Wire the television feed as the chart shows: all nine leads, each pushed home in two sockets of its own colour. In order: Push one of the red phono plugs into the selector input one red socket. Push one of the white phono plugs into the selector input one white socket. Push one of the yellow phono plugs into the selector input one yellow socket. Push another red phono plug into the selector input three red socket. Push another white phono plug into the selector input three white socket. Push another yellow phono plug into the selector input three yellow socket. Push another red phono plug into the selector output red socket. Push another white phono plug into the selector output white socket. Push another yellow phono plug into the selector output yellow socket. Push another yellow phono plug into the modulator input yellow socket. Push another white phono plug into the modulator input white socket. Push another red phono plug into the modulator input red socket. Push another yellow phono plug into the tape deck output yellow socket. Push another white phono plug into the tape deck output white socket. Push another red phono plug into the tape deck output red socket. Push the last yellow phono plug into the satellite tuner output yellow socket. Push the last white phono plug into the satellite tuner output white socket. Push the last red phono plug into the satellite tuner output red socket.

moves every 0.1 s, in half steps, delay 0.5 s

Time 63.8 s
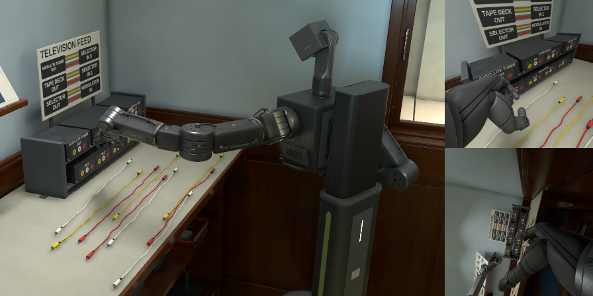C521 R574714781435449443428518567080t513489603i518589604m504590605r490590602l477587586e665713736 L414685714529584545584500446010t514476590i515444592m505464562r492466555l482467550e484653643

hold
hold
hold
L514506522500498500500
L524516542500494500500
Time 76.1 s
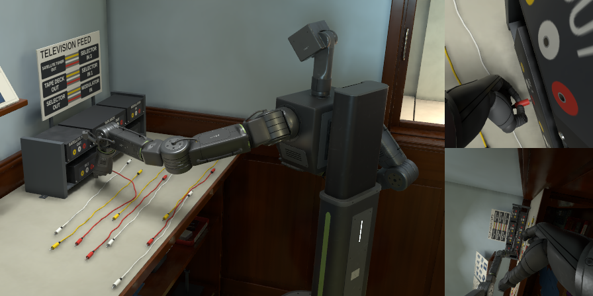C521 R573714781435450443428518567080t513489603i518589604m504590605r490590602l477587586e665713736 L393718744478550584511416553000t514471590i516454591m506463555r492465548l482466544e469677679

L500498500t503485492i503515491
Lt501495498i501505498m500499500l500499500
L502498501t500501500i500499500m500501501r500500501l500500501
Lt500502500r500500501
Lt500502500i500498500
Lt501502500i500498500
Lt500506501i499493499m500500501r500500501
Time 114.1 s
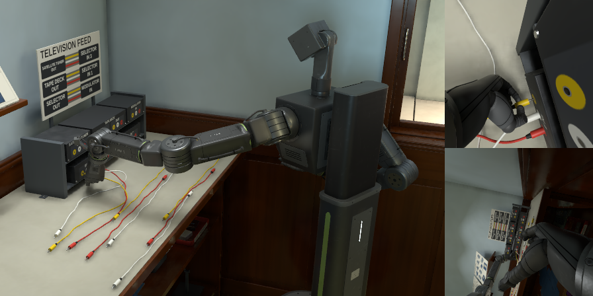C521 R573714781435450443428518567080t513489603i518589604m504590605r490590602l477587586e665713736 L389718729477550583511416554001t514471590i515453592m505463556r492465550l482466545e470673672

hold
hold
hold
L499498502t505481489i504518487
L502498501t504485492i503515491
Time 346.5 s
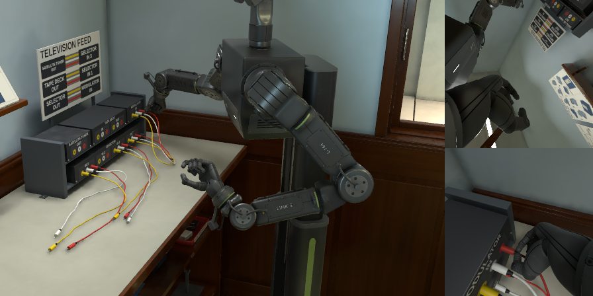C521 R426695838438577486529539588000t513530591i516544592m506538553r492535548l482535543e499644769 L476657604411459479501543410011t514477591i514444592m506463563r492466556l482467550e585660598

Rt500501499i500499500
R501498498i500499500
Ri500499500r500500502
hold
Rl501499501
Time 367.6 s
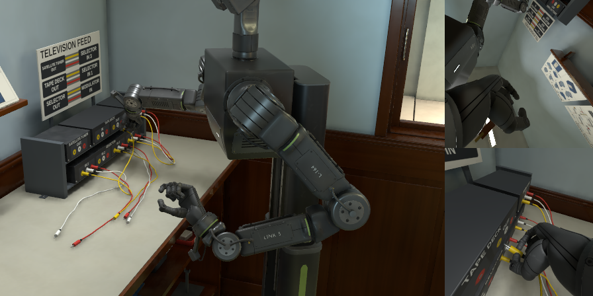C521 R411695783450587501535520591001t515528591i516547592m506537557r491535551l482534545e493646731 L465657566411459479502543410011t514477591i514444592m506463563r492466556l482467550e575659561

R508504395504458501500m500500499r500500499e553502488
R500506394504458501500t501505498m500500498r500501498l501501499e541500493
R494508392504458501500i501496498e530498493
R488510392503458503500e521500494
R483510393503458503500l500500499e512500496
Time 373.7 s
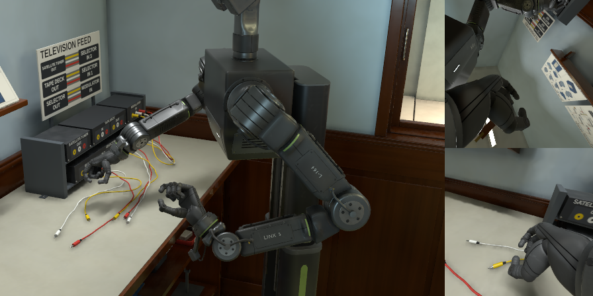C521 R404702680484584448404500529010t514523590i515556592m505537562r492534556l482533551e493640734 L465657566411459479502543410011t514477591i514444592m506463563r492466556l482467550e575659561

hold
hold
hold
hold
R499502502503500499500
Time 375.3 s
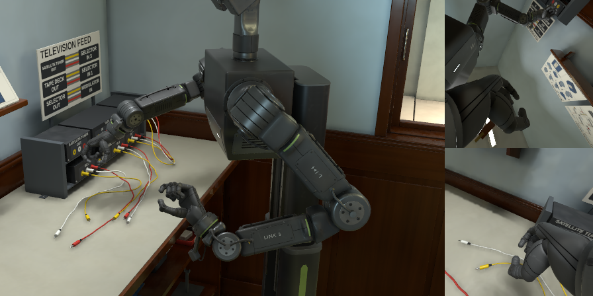C521 R402692690494591459403505524010t514523590i515556592m505537562r492534556l482533551e492634737 L465657566411459479502543410011t514477591i514444592m506463563r492466556l482467550e575660561

R479490442474442514500
R480484447475452517500
R483484456480464516500
R491488472487478513500
hold
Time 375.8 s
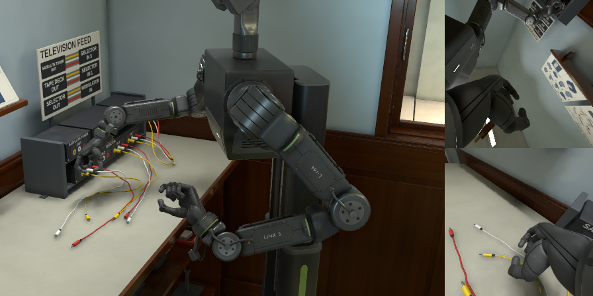C521 R398699688518589457402514489010t514523590i515556592m505537562r492534556l482533551e486648729 L465657566411459479502543410011t514477591i514444592m506463563r492466556l482467550e575659561

R500496494
R501498498
hold
hold
R501522498
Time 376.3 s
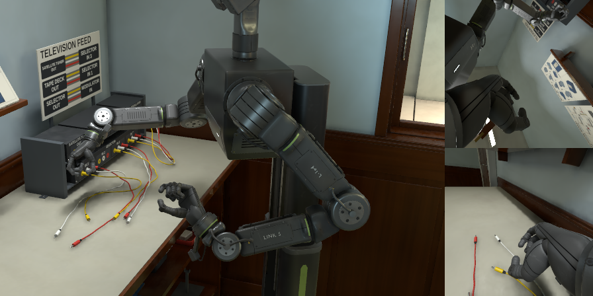C521 R395697679522584450408501460010t514523590i515556592m505537562r492534556l482533551e479654721 L465657566411459479502543410011t514477591i514444592m506463563r492466556l482467550e575659561

R503544499
R503570499
R503582499500500500500
R503582499
R501574498
R503562499
R501548498
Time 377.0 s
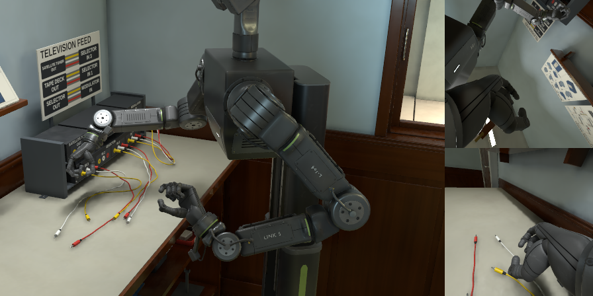C521 R395700679522584450408500460010t514523590i515556592m505537562r492534556l482533551e479656720 L465657566411459479502543410011t514477591i514444592m506463563r492466556l482467550e575659561

R500528500
hold
hold
R503500499
hold
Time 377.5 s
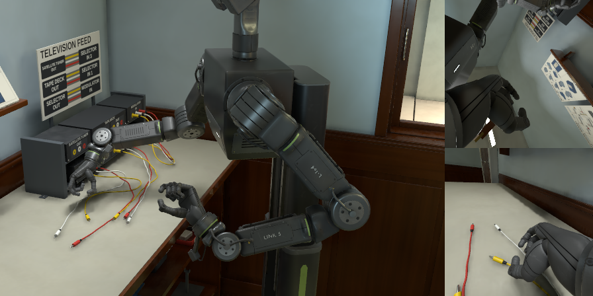C521 R395715679522583450409500460010t514523590i515556592m505537562r492534556l482533551e477661713 L465657566411459479502543410011t514477591i514444592m506463563r492466556l482467550e575659561

hold
R510508482
R516516465
R522528453
R523534451
R519540462
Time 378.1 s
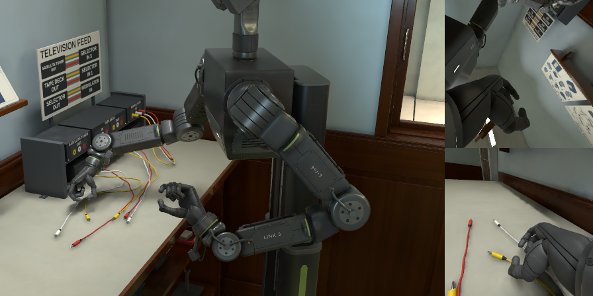C521 R395719679522584450408500460010t514523590i515556592m505537562r492534556l482533551e476662711 L465657566411459479502543410011t514477591i514444592m506463563r492466556l482467550e575659561

R513542475500502500500
R506538487
R503530492
hold
hold
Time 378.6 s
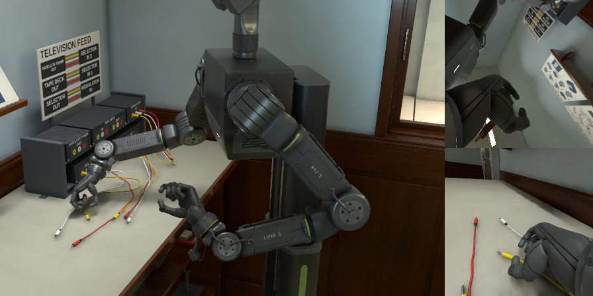C521 R398724672522584450408500460010t514523590i515556592m505537562r492534556l482533551e478665709 L465657566411459479502543410011t514477591i514444592m506463563r492466556l482467550e575659561

R503502499i499500500
Rt500503500i499497500
Rt500505500i500495500
hold
Ri501495500
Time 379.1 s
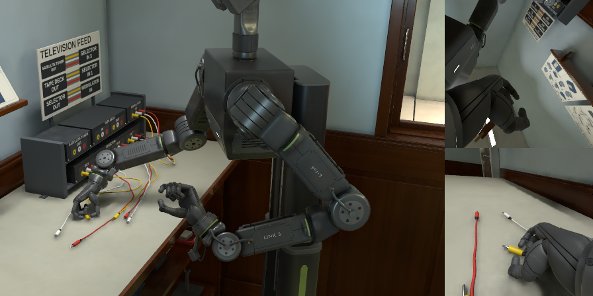C521 R399730670522584450408500460010t514523590i515556592m505537562r492534556l482533551e478667705 L465657566411459479502543410011t514477591i514444592m506463563r492466556l482467550e575659561

Ri501495500
hold
Rt500502500
Rt500500499i500498499r500500499l500500499
Rt500503499i500495498m500500497r500500497l500500498
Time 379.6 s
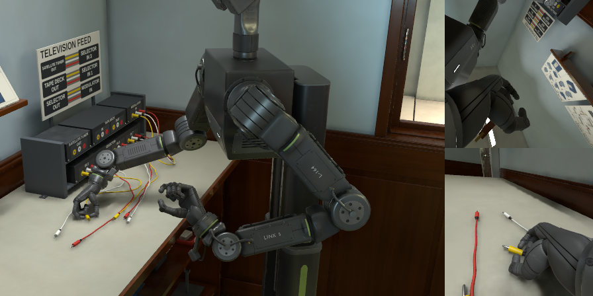C521 R399730670522584450408500461004t515527590i515552592m505537562r492534556l482533551e478667705 L465657566411459479502543410011t514477591i514444592m506463563r492466556l482467550e575659561

hold
Rl500500498
Rt500504499m500500497r500500498l500500498
Ri501496498r500500498
Rm500500497r500500498l500500498
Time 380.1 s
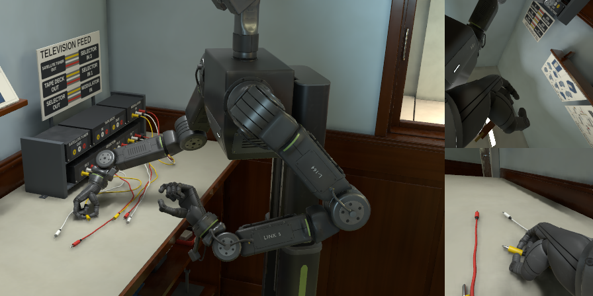C521 R399730670522584450408500461002t515528590i516549592m505537562r492534555l482533550e478667705 L465657566411459479502543410011t514477591i514444592m506463563r492466556l482467550e575659561

hold
Rm500500498r500500498l501501498
hold
hold
R501494498m500501499r500501499l500501499
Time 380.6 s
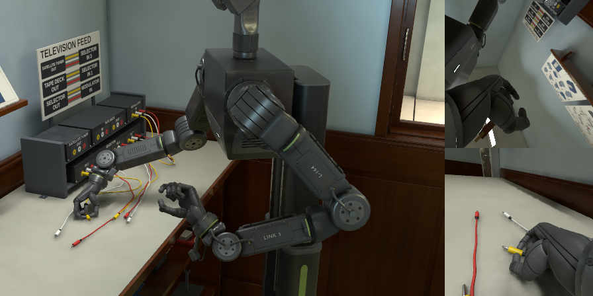C521 R399730670522584450408500461001t515528590i516547591m505537557r492534552l482533547e478667705 L465657566411459479502543410011t514477591i514444592m506463563r492466556l482467550e575659561

R501486498
R501478498t500503499
R502472501t500502499i500497499m500500501l500499500
R503460503r500501501l500499501
R504446508501504498500m500499502
R506432521502516494500r500500501
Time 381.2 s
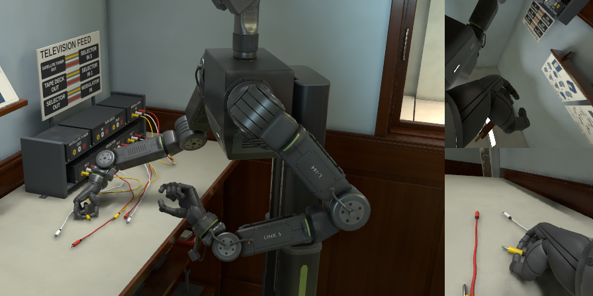C521 R399730670522584450408500460001t515528590i516547591m505537555r492534549l482535545e478667705 L465657566411459479502543410011t514477591i514444592m506463563r492466556l482467550e575659561

R509422535505528491500
R514422547504538489500e542456569
R516428554504544487500t501504499e545452566
R517436561503546484500i501496498
R517444567503546484500t501505498i501495498m500501499r499500499
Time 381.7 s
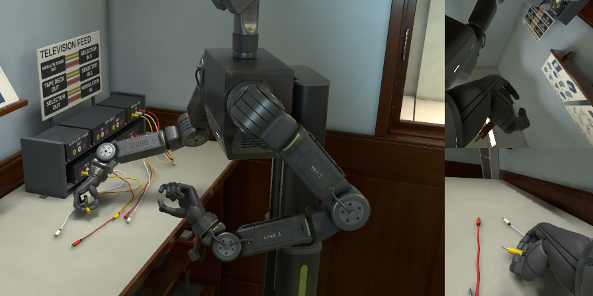C521 R399723670521584450408501462002t514527590i515547592m505537556r492535550l482534545e480666709 L465657566411459479502543410011t514477591i514444592m506463563r492466556l482467550e575659561

R520450572501546484500r499501499l500500499
R521456575501546484500m500501498
R522460577501546484500r500501499
R522464579499548483500
R521466581499548483500
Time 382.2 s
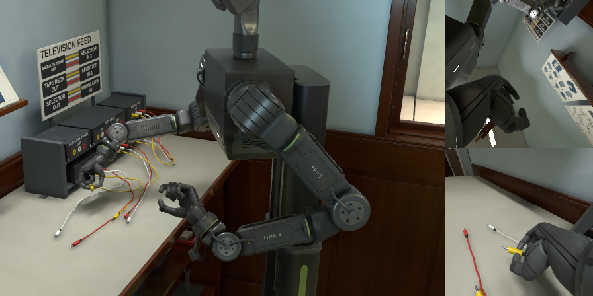C521 R401708681514584448401510489001t515528591i516547592m505537556r492535550l482534545e489657722 L465657566411459479502543410011t514477591i514444592m506463563r492466556l482467550e575659561

R521470583497548484500
R522474584497546484500
R522476585497546484500
R522478585495546484500
R522480585495548484500
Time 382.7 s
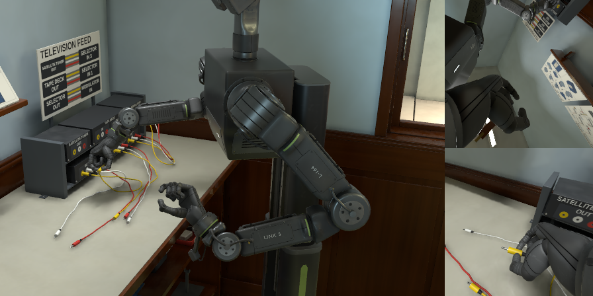C521 R406699697506583445405522522001t515528590i516547592m505538554r491536549l482534544e498649729 L465657566411459479502543410011t514477591i514444592m506463563r492466556l482467550e575659561

R524482586492548485500
R524482586492548485500
R524482586490548486500
R524484586490546486500
R524484586490546486500
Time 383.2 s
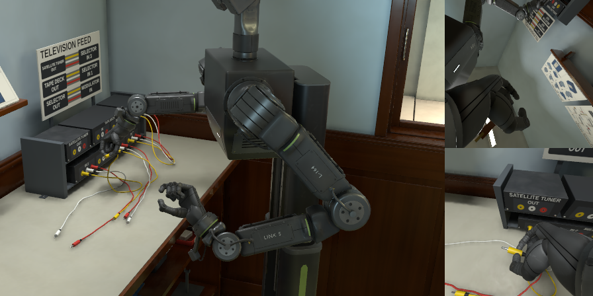C521 R410694714496581442420533551001t515528590i516547592m505538554r491536549l482534544e505646731 L465657566411459479502543410011t514477591i514444592m506463563r492466556l482467550e575659561

R522484585489546488500
R522486585487548487500e503484509
R522486585487548489500e502470518
R521486587486548491500e501468517
R519484587488548492500e497476514
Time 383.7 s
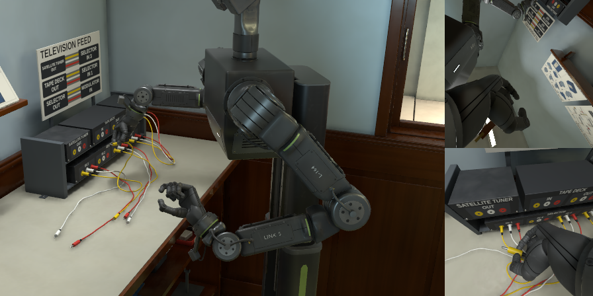C521 R414690732484578440445544571001t515528590i516547592m505538554r491536549l482534544e509645731 L465657566411459479502543410011t514477591i514444592m506463563r492466556l482467550e575659561

R517484586485548493500e492478512
R517486586485548493500e490470516
R515488585485546495500e486468516
R513490587487546496500
R507492587486548497500
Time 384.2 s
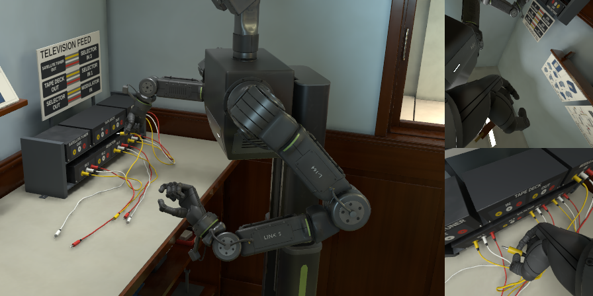C521 R418687750469574440474554580001t515528590i516547592m505538554r491536549l482534544e510641733 L465657566411459479502543410011t514477591i514444592m506463563r492466556l482467550e575659561

R500496582486548497500
R479510569485546499500
R462528550485544499500
R452542535489534501500
R455548521494524500500
